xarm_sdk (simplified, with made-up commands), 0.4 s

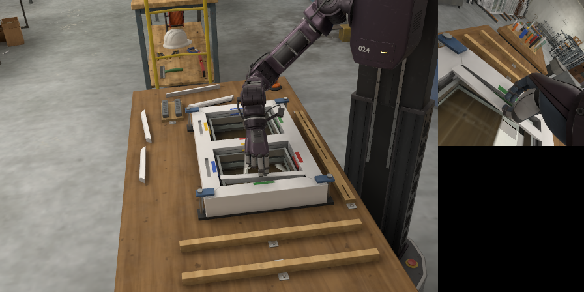R 535 -124 935, 0 1 -100, 76 64 0, 12, tips 14 29 103, 19 52 104, 5 55 104, -8 34 53, -18 33 48. Base. Camera 1432 483 1675, -65 -55 -52, -62 78 -5
arm.set_servo_cartesian([534.7, -123.6, 934.9, 179.8, -0.3, 130.1])
arm.set_gripper_position(127)
arm.move_thumb(13.6, 28.9, 102.5)
arm.move_index(19.3, 52.2, 104.3)
arm.move_middle(5.3, 54.8, 104.2)
arm.move_ring(-8.4, 33.7, 53.1)
arm.move_little(-17.5, 32.7, 48.5)
base.move(0.0, 0.0, 0.0)

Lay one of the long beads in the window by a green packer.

arm.set_servo_cartesian([534.0, -124.0, 937.1, 180.0, -0.1, 129.5])
arm.set_gripper_position(248)
arm.move_thumb(12.8, 21.0, 104.6)
arm.move_index(19.8, 57.1, 105.0)
arm.move_middle(5.3, 57.7, 105.5)
arm.move_ring(-8.4, 33.8, 55.3)
arm.move_little(-18.0, 32.7, 50.3)
